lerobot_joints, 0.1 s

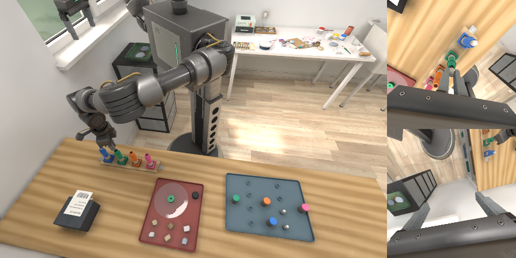R joints 158 25 -121 116 -74 54 -138, 391 -229 1351, 1 -9 -100, 79 61 -5, 110. L joints 94 6 -113 83 -68 7 -36, 543 71 957, 0 0 -100, -40 -92 0, 11. Torso joints 826. Base. Camera 522 675 1646, -39 -50 -78, -78 63 -2
{"right_j1.pos": 158.1, "right_j2.pos": 25.4, "right_j3.pos": -120.8, "right_j4.pos": 116.4, "right_j5.pos": -74.3, "right_j6.pos": 53.9, "right_j7.pos": -138.4, "right_grip.pos": 100, "left_j1.pos": 94.2, "left_j2.pos": 5.8, "left_j3.pos": -113.4, "left_j4.pos": 83.3, "left_j5.pos": -67.7, "left_j6.pos": 6.8, "left_j7.pos": -35.7, "left_grip.pos": 10, "t1.pos": 825.6, "forward.pos": 0.0, "left.pos": 0.0, "turn_left.pos": 0.0}

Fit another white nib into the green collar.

{"right_j1.pos": 158.1, "right_j2.pos": 25.5, "right_j3.pos": -120.8, "right_j4.pos": 116.4, "right_j5.pos": -74.3, "right_j6.pos": 53.9, "right_j7.pos": -138.5, "right_grip.pos": 100, "left_j1.pos": 93.8, "left_j2.pos": 5.7, "left_j3.pos": -113.6, "left_j4.pos": 83.0, "left_j5.pos": -67.4, "left_j6.pos": 6.5, "left_j7.pos": -35.8, "left_grip.pos": 7, "t1.pos": 825.7, "forward.pos": 0.1, "left.pos": 0.0, "turn_left.pos": 0.0}
